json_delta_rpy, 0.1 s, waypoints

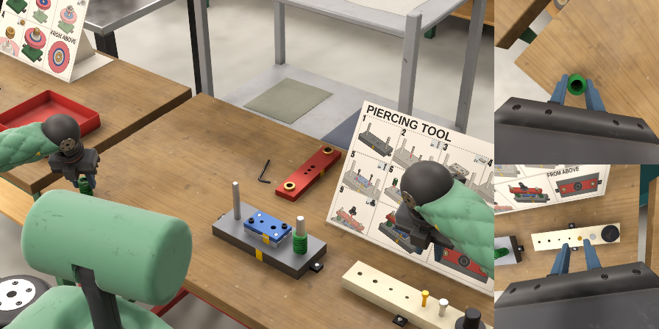R 627 -272 182, 30 -1 -95, -5 -100 0, 26. L 599 610 40, 29 14 -95, 43 -90 0, 31. Camera -406 -551 1149, 67 45 -59, 52 -85 -4

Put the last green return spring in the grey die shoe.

{"right": {"position": {"x": -0.1, "y": -0.9, "z": -0.2}, "rotation": {"roll": 0.3, "pitch": 0.3, "yaw": 0.0}}, "left": {"position": {"x": 1.9, "y": -11.2, "z": 22.9}, "rotation": {"roll": 0.1, "pitch": 0.0, "yaw": 0.0}, "grip": 0.17}}
